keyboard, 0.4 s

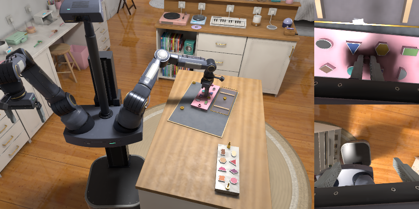R -534 699 739, 0 100 0, -100 0 -2, 110. L 321 1059 1358, 0 100 0, -46 0 -89, 13. Base. Camera 1983, -1 65 76, 100 1 0

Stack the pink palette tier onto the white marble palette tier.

L> d1 r38 s24 e8 x13
